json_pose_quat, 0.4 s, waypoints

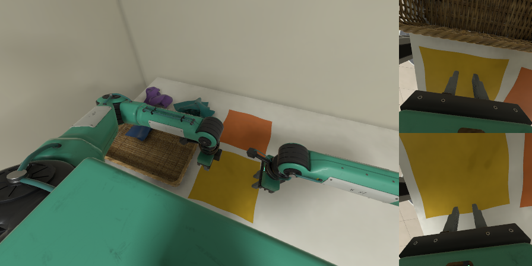R 390 -102 64, 0 17 -99, 100 1 1, 31. L 385 95 74, -1 -3 -100, 100 -1 -1, 32. Base. Head 22 52. Camera 125 28 624, 57 23 -79, 38 -93 0
{"right": {"position": [0.390, -0.102, 0.064], "rotation": [0.058, -0.701, -0.708, -0.062], "gripper": 0.031}, "left": {"position": [0.385, 0.095, 0.074], "rotation": [0.009, 0.710, 0.704, -0.015], "gripper": 0.032}, "base": [0.000, 0.000, 0.000], "head": [0.385, 0.906]}

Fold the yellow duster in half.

{"right": {"position": [0.387, -0.101, 0.014], "rotation": [0.057, -0.701, -0.708, -0.062]}, "left": {"position": [0.383, 0.093, 0.016], "rotation": [0.012, 0.708, 0.706, -0.016]}}
